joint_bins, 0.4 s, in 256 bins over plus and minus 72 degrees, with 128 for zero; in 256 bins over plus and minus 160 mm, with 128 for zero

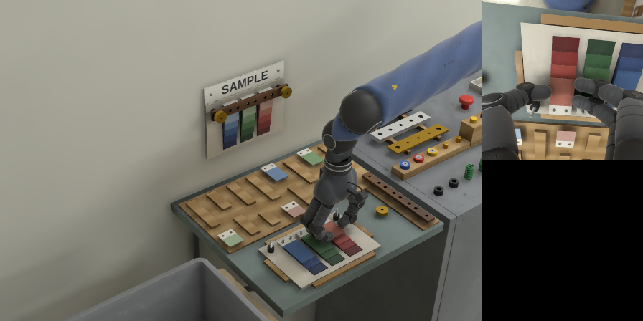R joints 134 29 -113 123 -69 32 97, 597 -79 23, -1 0 -100, 9 100 0, 32, tips 0 -28 159, 15 26 160, -15 25 160. Torso joints 429. Base. Camera -318 1038 1225, 61 -55 -57, -67 -74 0

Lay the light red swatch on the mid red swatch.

128 128 128 128 128 128 128 62 128 125 128 128 131 128 128 131 128 128 128 128 128
